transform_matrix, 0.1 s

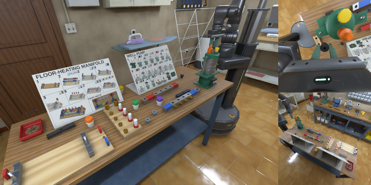R 396 216 1045, 0 0 -100, 99 14 0, 28. Base. Camera 1131 1086 1297, -16 -84 -52, -98 21 -4
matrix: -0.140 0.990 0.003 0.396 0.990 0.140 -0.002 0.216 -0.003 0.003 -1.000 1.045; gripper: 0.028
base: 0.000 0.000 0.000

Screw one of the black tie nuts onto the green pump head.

matrix: -0.242 0.970 0.002 0.382 0.970 0.242 -0.003 0.243 -0.003 0.002 -1.000 1.070; gripper: 0.000
